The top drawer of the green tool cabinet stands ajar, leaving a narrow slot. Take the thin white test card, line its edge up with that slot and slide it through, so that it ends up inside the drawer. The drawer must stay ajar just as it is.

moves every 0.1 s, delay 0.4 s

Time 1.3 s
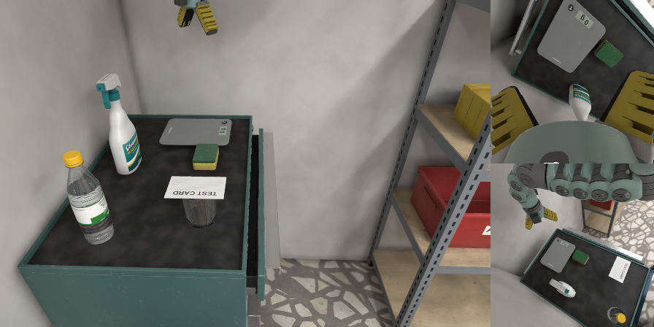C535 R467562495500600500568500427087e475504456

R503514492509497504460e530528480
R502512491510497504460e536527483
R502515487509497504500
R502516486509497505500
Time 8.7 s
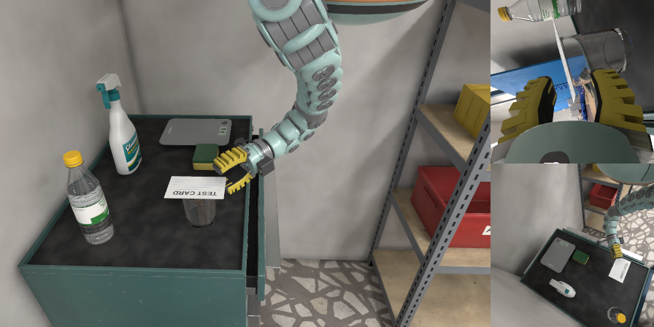C535 R487621404420522444518597513041e537573416

hold
R500500499500500500460
hold
R500500500
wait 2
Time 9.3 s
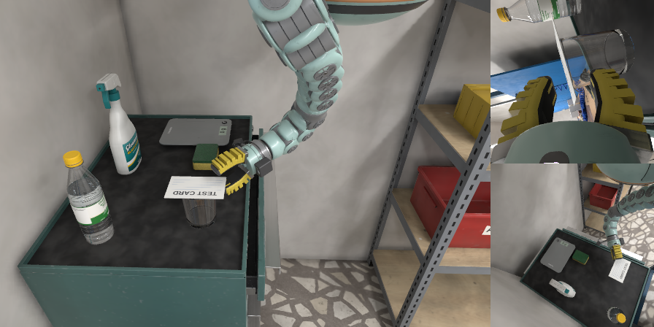C535 R486621404420523444519597513041e537573416

hold
hold
hold
hold
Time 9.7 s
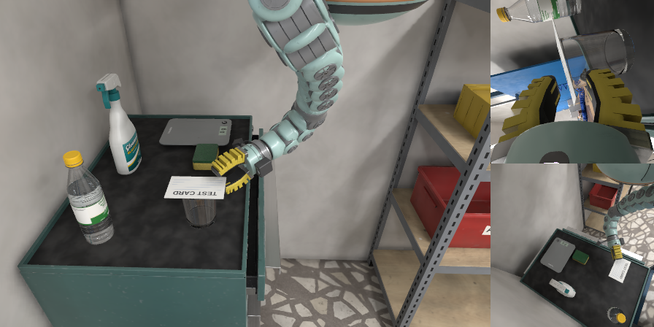C535 R486621404420523444519597513029e537573416

hold
hold
hold
hold
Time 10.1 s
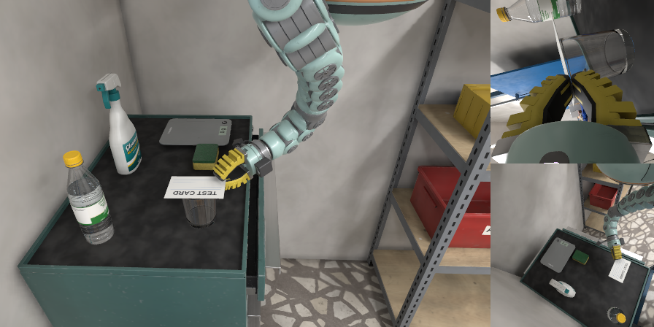C535 R486621404420523444519597513001e537573416

hold
Re498503495
hold
R500495501
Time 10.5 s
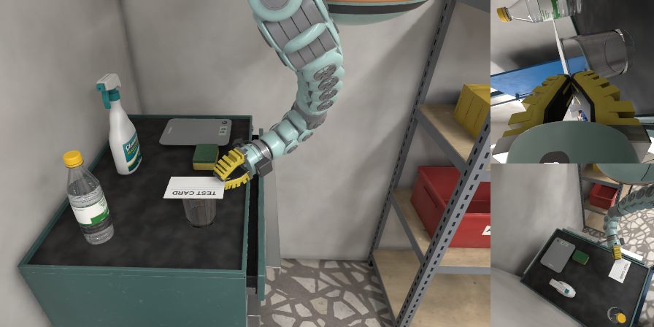C535 R486621404420523444519597513000e537573416

R501490501
R501484500
R500480500500500501500e510486495
R501482497503498505500
